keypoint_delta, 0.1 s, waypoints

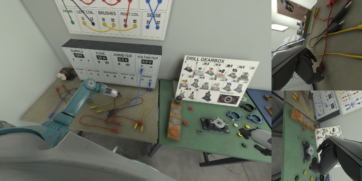R 468 456 104, 35 92 19, -47 0 88, 11, tips 18 28 106, 17 66 108, 6 43 74. L -146 602 456, 12 85 52, -97 0 23, 12, tips 17 -28 107, 18 -66 108, 7 -44 74. Base. Head 21 51. Camera 618, 0 77 64, 100 0 0

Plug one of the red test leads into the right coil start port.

R500500499498500506502500497t500500500i500500499m500500500 L501489500495500501504500499t500500500i500500500m500500499 B500500500
